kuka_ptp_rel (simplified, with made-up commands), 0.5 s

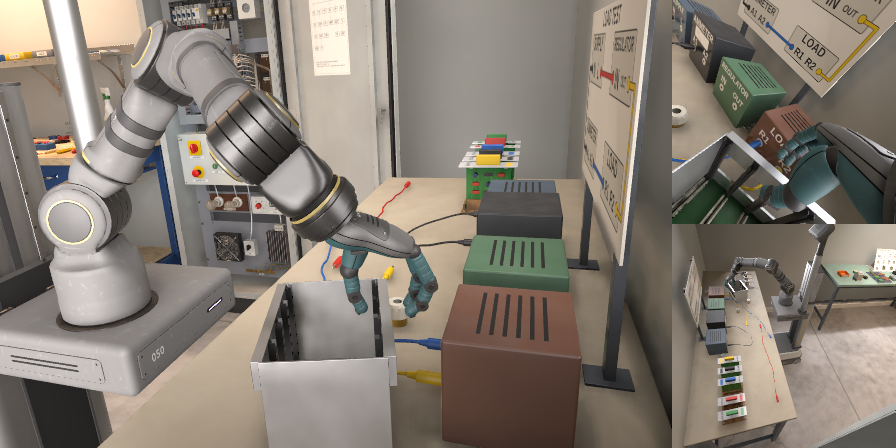R joints -19 37 -62 91 74 69 -76, 537 -109 130, -5 16 -99, 95 31 0, 36, tips 13 15 104, 17 64 105, 3 64 105. Torso joints 520. Base. Camera 658 -573 372, -32 90 -31, 95 32 -7

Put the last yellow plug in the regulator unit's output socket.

PTP_REL {A1 -15.45, A2 -7.73, A3 -7.81, A4 6.43, A5 -5.73, A6 -3.78, A7 6.29}
GRIP(36.8)
